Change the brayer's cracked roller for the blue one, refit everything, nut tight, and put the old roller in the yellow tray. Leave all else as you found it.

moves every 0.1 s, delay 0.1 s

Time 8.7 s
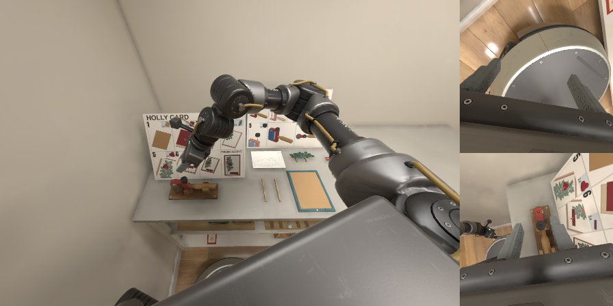C549 R457611330444583500500500600044e549559354 L437773222517597519569474567110e438647236 E478549

R497517500500499482500e462469494
R498518500501500482500e459471491
R498517500501500482500e460472489
R497517500500500482500e459474486
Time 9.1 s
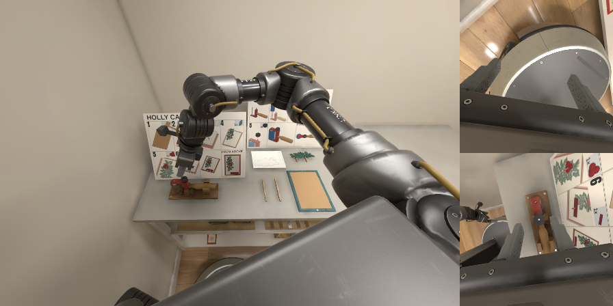C549 R456619330466594500499500600044e534547350 L437773222517597519569474567110e438647235 E478549

R497517500500500482500e458477483
R498517501500500483496e458482481
R500517500501499484500e461486480
R501516500501499486500e466489481
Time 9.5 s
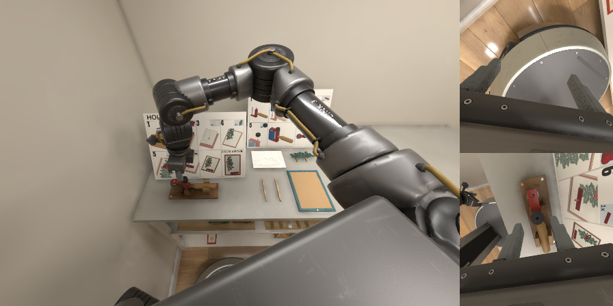C549 R455626330490599499499501600044e518540343 L438773222517597519569474567110e439647235 E478549

R501511500e478494487
R501504500500500497500
hold
hold
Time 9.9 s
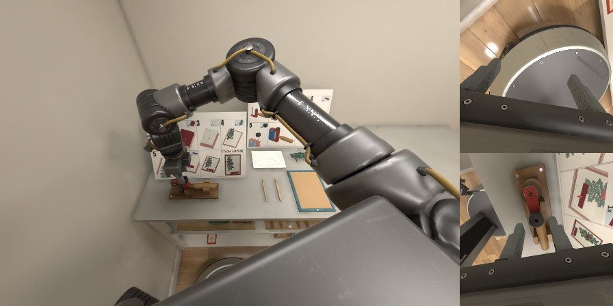C549 R456629330500600500498500600040e512538340 L438773222517597519569474567110e439647235 E478549

hold
R499500500
hold
hold
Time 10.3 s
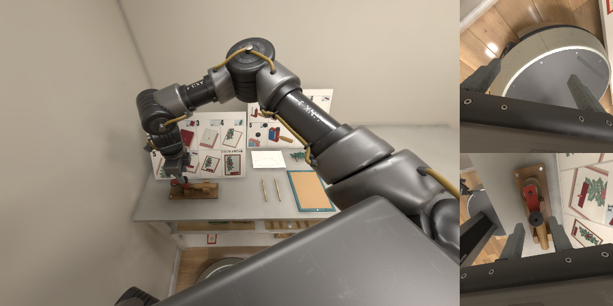C549 R456629330500600500498500600040e512538340 L438773222517597519569474567110e439647235 E478549

hold
R500506500500508500500e498500499
R500512500500519500500e497502499
R500511500500535500500e497508500
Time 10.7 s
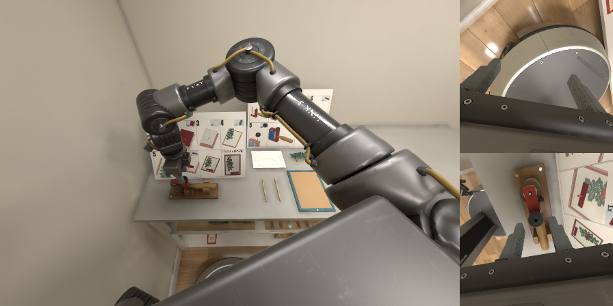C549 R456631330500600500505500600040e511538340 L437773222517597519569474567110e438647235 E478549

R500505500500549500500e499504500
R500502500500556500500e501503501
R501501500500558500500e501502501
R500501500500558500500e501502501
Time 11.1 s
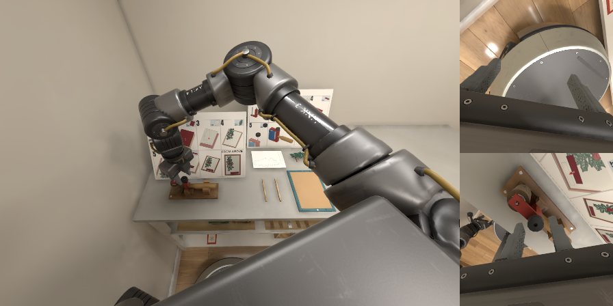C549 R456633330500600500566500575040e511540340 L437773222517597519569474567110e439647235 E478549

R500502500500558500500e500500500
R500502500500558500500e499503500
R500501500500558500500e500500500
R500501500500558500500e498501499
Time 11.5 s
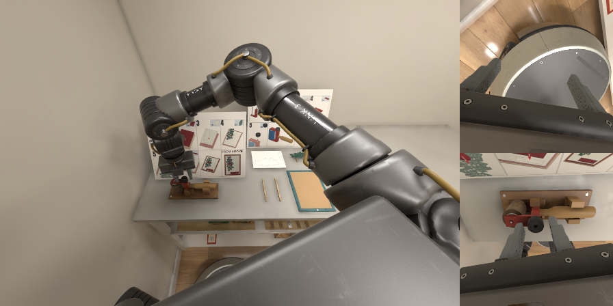C549 R456634330500600500600500503040e511541340 L437773222517597519569474567110e439647235 E478549

R500501500500558500500e499503500
R500502499500558500500e499503500
R501502500500559500500e500501500
R500501500500558500500e499498499
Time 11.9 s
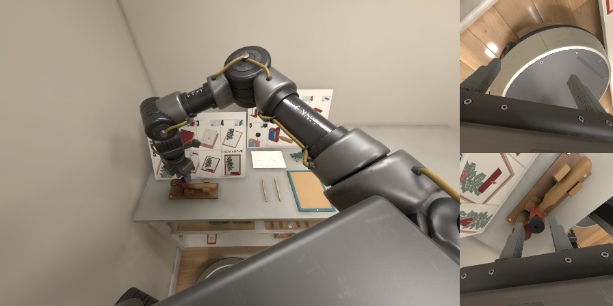C549 R456635330500600500571500429040e511542340 L437773222517597519569474567110e439647235 E478549

R500501500500558500500e500500500
R500501500500558500500e500500500
R500502500500555500477
R500501500500536500500
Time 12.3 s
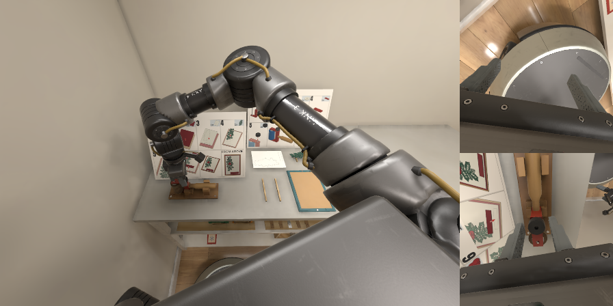C549 R456635330500600500498500400040e511542340 L437773222517597519569474567110e439647235 E478549

R500501500500516500500
R500500500
hold
hold
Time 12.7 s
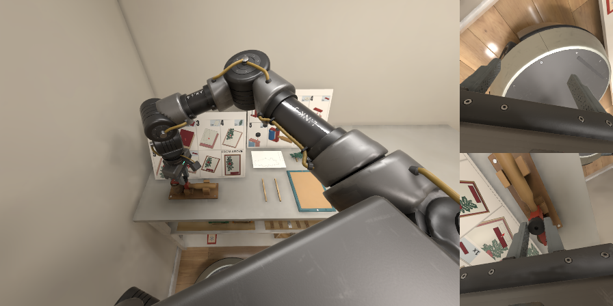C549 R456635330500600501475501403025e511543340 L437773222517597519569474567110e439647235 E478549

hold
hold
R501500500499476500500e499491498
R501500500499453500500
R500500500500441500500
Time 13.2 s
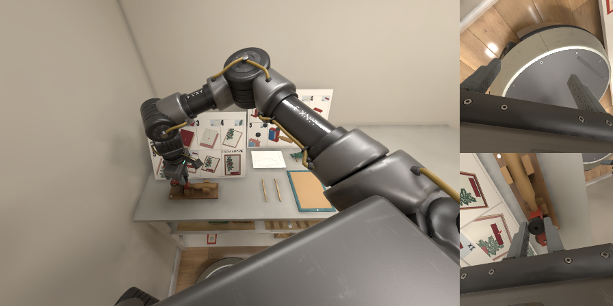C549 R456635330500600500506500400025e511541340 L437773222517597519569474567110e439647235 E478549

R500500500501441500500
R500500500500440500500e494485493
R500500500500440499500
R500500500501440499500
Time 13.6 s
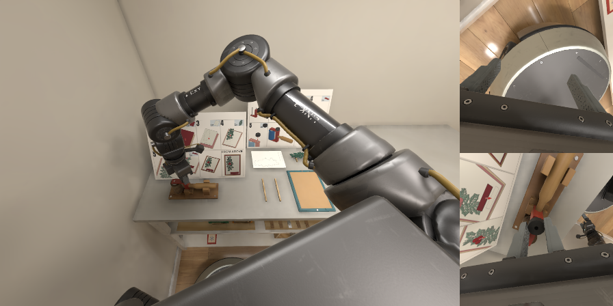C549 R455635330500600500578500437025e509535338 L437773222517597520569474567110e438647235 E478549

R500500500501440500500
R500499500500441500500e494485491
R500499500500440500500e495489493
R500499500501440500500
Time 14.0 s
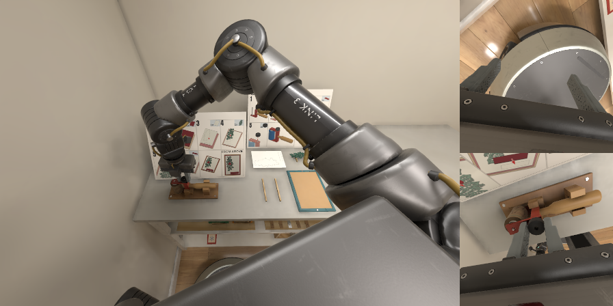C549 R455635330500600500599500516025e507530335 L437773222517597519569474567110e439647235 E478549

R500499500500440500500e499499499
R501499500500440499500e500500500
R501500500500440500500e500502501
R501499500501441500500e500501501
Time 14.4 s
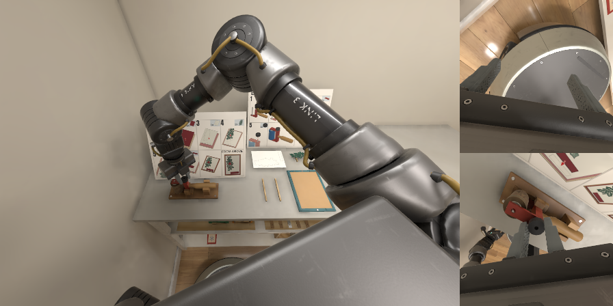C549 R456635330500600500554500584025e507529334 L438773222517597519569474567110e439647235 E478549

R501499500501441500500
R501499500500440500500e500501500
R500499501500440500500e500501500
R500500500500440500500e500501500
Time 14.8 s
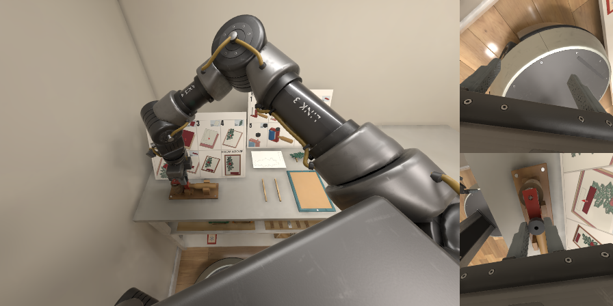C549 R456635330500600500475500597025e507530334 L437773222517597519569474567110e439647235 E478549

R500499500500440500500e500500500
R500499500501440500500e500499500
R501499500500444500510
R501500500500463500509e500497499
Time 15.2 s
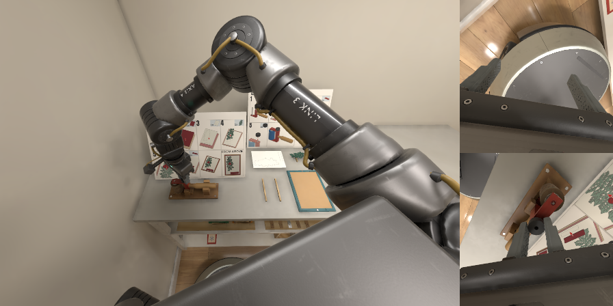C549 R456635330500600500412500548029e507529334 L437774222517597520569474567110e439647235 E478549

R500500500500484500500
hold
hold
hold
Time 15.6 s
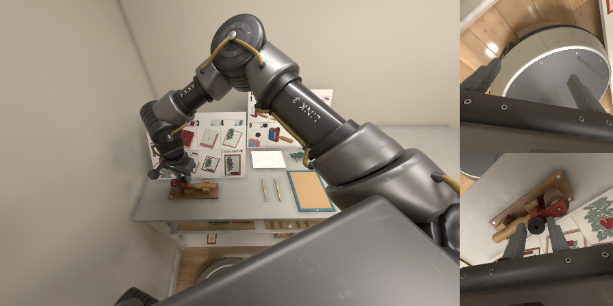C549 R456635330500600500406500535034e507529334 L437773222517597519569474567110e439647235 E478549

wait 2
R500500500500523500500
R500500500500546500500
R501500500500558500500
R501500500500560500500
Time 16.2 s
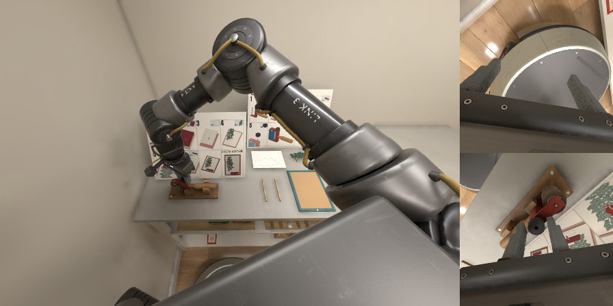C549 R456635330500600500427500569034e508533336 L437773222517597519569474567110e439647235 E478549

R500500500500560500500
R500500500500561500500
R500500500500560500500
R500500500500559500500
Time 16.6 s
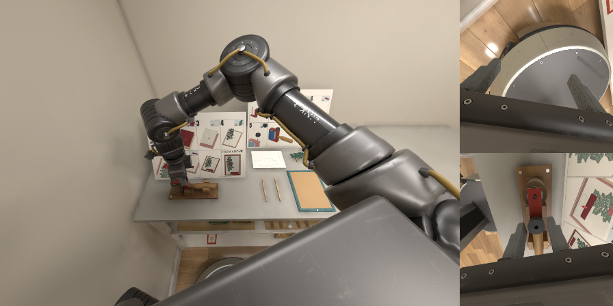C549 R456635330500600500503500600034e511539339 L437773222517597519569474567110e439647235 E478549

R500500500500560500500e502510503
R500500500500560500500e499503500
R500500500500559500500
R500500500500559500500e499498499
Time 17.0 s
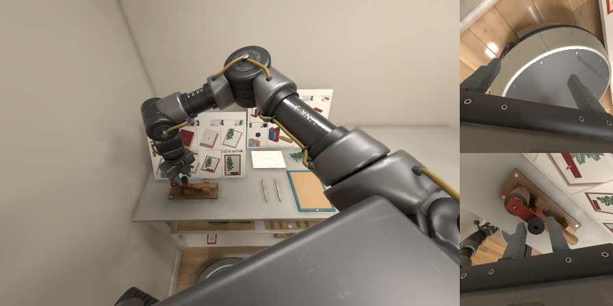C549 R456635330500600500576500565034e511542340 L437773222517597519569474567110e438647235 E478549

R500500500500559499500
R500499500500559499500e498496498
R500500499500560500500
R501500500500560500500e501496500
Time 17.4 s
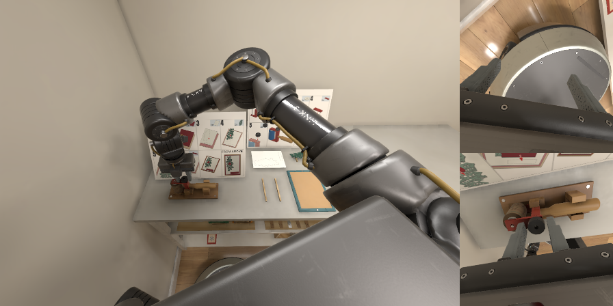C549 R456635330500600500599500488034e511542340 L437773222517597519569474567110e439647235 E478549

R501500500500560500500
R500499501500560500500e499497499
R500500500500560500500e500501500
R500500500500560500500e499497499
